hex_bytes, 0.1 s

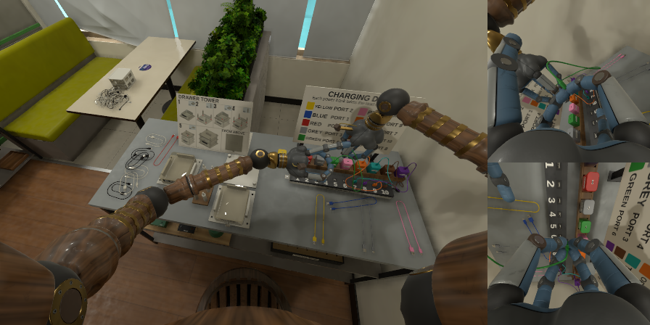R 454 657 526, -2 100 9, 81 -4 59, 11, tips 0 -19 179, 12 0 180, 0 12 180, -17 -1 179. L 342 606 426, 100 0 -10, -10 0 -100, 0, tips 0 7 161, 116 0 177, 0 -9 162, -115 0 177. Base. Head 0 54. Camera 887, 0 81 58, 100 0 0

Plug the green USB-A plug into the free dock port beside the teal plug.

72286C8EC8277C382DFF9800800800800800800800800800800800800800800800800800800FFF800800800800800800800800800800800800800800800800800
